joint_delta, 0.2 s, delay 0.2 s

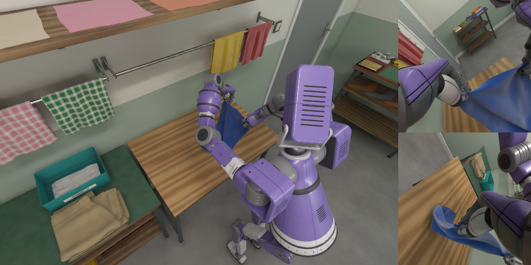R joints 91 65 -54 142 78 -66 -27, 400 -120 248, 51 -8 -85, 0 100 -9, 0, tips 15 37 126, 21 51 126, 7 51 126, -13 47 122. L joints 106 2 -47 60 85 -87 -38, 561 -105 314, 0 -10 -100, -1 100 -10, 0, tips 12 -44 122, 22 -55 126, 3 -56 126, -13 -48 122. Torso joints 436. Base. Camera -60 556 1052, 53 -39 -75, -57 -82 2

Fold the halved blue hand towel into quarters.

R593429525459604391549501t505544476i497475487m497487493r500500500 L511506516497512490500500t508470483i497523489m502513494r500500500 B500500500
